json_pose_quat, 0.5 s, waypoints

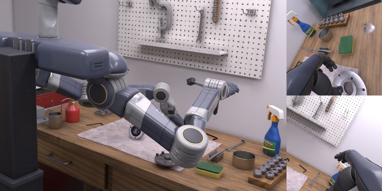R 588 -362 293, 57 22 -79, 81 1 59, 96, tips 15 -12 123, 21 106 124, 4 106 125, -13 107 122, -28 104 102. L 511 -222 86, -12 12 -99, -70 70 17, 50, tips 15 -15 124, 24 -79 125, 6 -79 125, -10 -40 66, -21 -39 60. Base. Camera -739 -943 677, 78 57 -26, 60 -80 4
{"right": {"position": [0.588, -0.362, 0.293], "rotation": [0.143, 0.639, 0.698, 0.290], "gripper": 0.096, "thumb": [0.015, -0.012, 0.123], "index": [0.021, 0.106, 0.124], "middle": [0.004, 0.106, 0.125], "ring": [-0.013, 0.107, 0.122], "little": [-0.028, 0.104, 0.102]}, "left": {"position": [0.511, -0.222, 0.086], "rotation": [0.035, 0.381, -0.921, -0.079], "gripper": 0.050, "thumb": [0.015, -0.015, 0.124], "index": [0.024, -0.079, 0.125], "middle": [0.006, -0.079, 0.125], "ring": [-0.010, -0.040, 0.066], "little": [-0.021, -0.039, 0.060]}, "base": [0.000, 0.000, 0.000]}

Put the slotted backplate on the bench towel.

{"right": {"position": [0.601, -0.362, 0.279], "rotation": [0.160, 0.609, 0.723, 0.283]}, "left": {"position": [0.511, -0.222, 0.087], "thumb": [0.015, -0.014, 0.124], "ring": [-0.010, -0.040, 0.065]}}
